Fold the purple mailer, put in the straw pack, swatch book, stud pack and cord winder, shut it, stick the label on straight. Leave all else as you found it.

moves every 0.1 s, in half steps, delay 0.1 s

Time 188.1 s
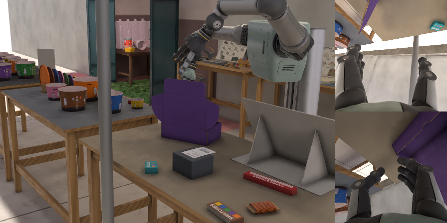C515 R519617764470590467530476408030t500476645i523523647m500523647r477523647e563540857 L513565678440579509508517402126t500576645i523426647m500426647r477426647e589502606

B505523480
B503516487
B502508494
hold
hold
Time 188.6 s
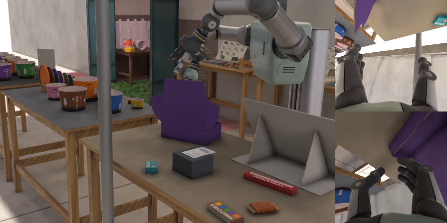C515 R522617759468590470522476405030t500476645i523523647m500523647r477523647e571540850 L509565674440579513500517401126t500576645i523426647m500426647r477426647e580502598

hold
hold
hold
R502498504 L506504489
R500498533 L519534459495506496500t500496500i500504500m500504500r500504500
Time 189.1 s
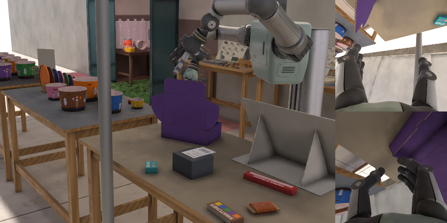C515 R521618760468590469522476406030t500476645i523523647m500523647r477523647e571540850 L509565675440579513500517401126t500576645i523426647m500426647r477426647e580502598

R496498565 L533568427493512492500t500493500i500507500m500507500r500507500
R496498578 L541582411492516491500t500490500i500510500m500510500r500509500
R496498580 L545582406492516491500t500490499i500510499m500510499r500510499e566566434
R495500582 L545582406490516490500t500491499i500510499m500510499r500510499e571564441
R494500576 L547580410490516490500t500493500i500510500m500510500r500510500e573560451
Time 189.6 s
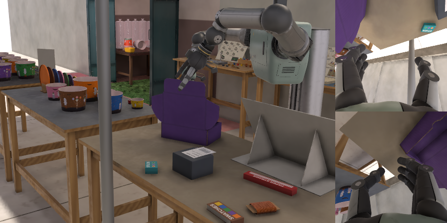C515 R520617776468590470523476406030t500476645i523523647m500523647r477523647e587541857 L517582657447584514491511401110t500565645i523437647m500437647r477437647e592515584

R496500548 L550580412491516488500t500494500i500510500m500510500r500510500
L553578412491516488500t500494500i500511500m500511500r500511500
L557576410489516489500t500493500i500511500m500511500r500512500
L563574412489518489500t500492499i500511500m500511500r500511500
L569570414489518489500t500491499i500505500m500505500r500505500
